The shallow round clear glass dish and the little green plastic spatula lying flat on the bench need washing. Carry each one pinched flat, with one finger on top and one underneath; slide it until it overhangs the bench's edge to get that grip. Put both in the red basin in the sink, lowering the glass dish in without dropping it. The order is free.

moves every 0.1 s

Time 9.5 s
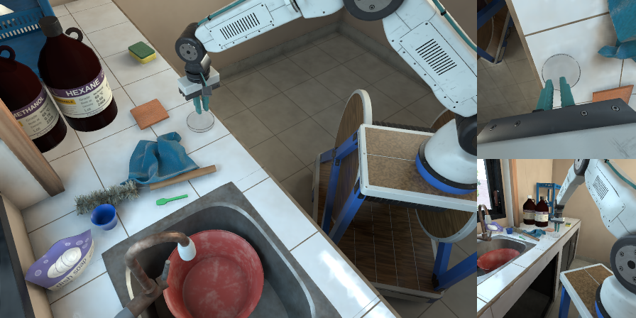C552 R475675439501600500417501444014

hold
R500500500
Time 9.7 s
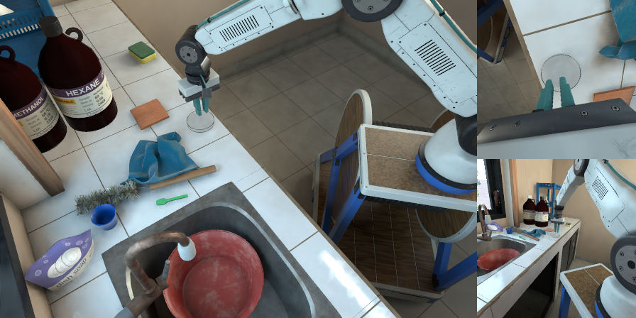C552 R475676439500600500417500444014

hold
hold
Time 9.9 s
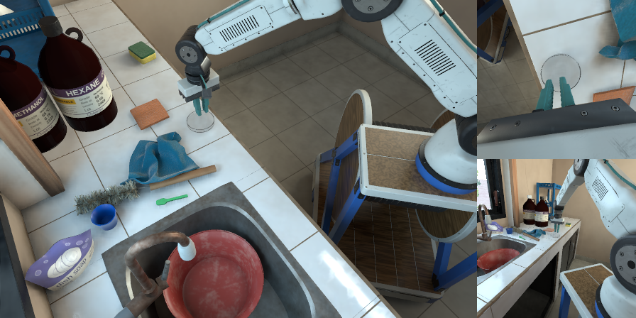C552 R475676439500600500417500444014

R501501500
R501507500
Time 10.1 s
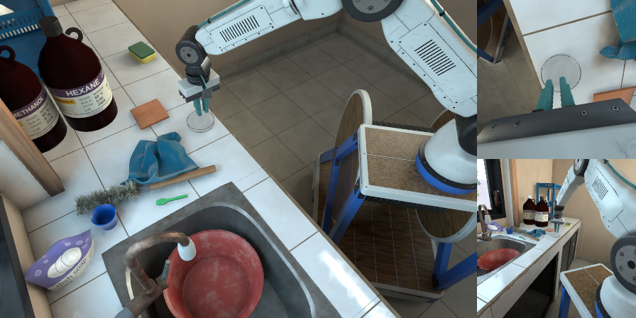C552 R475676439500600500417500443014

R500514500
R501518501
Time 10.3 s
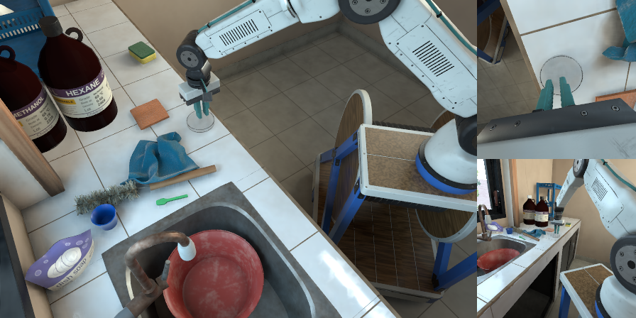C552 R475680439500600500418500443014

R504518502
R509511506
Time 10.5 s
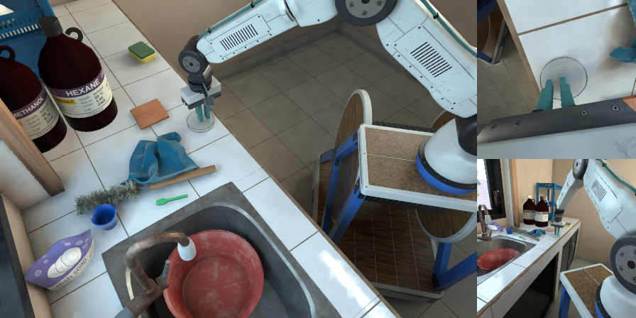C552 R476684440500600500418501443014

R514504509
R516500511
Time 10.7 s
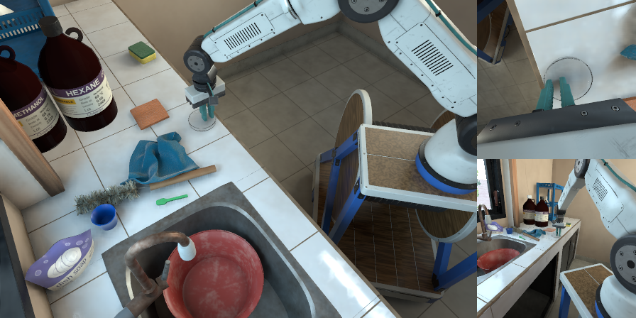C552 R480684442500600500417500444014

R517499510
R517500510
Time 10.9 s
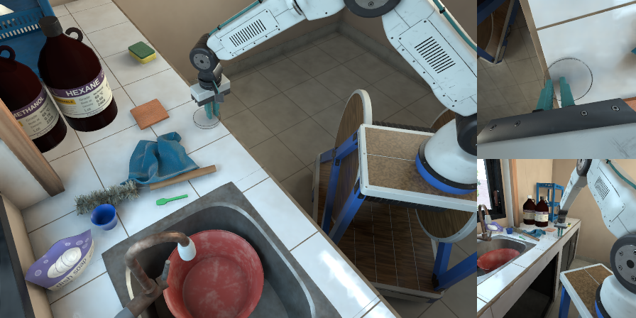C552 R483684445500600500418500443014

R516500511
R514499510
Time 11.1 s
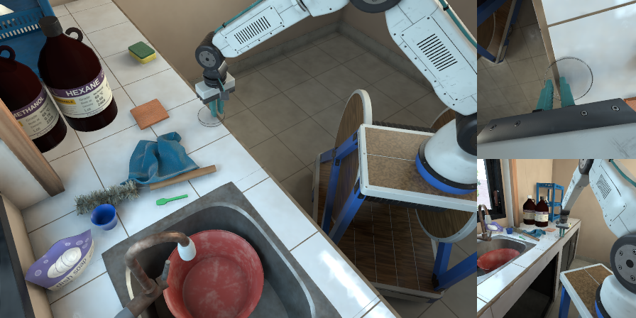C552 R487684447500600500418500443014

R512499508
R507500505
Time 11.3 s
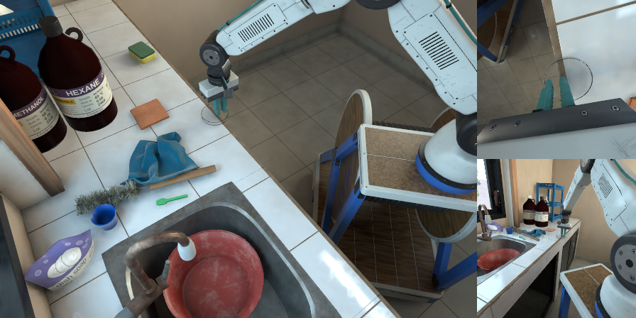C552 R489684449500600500417500444014

hold
hold
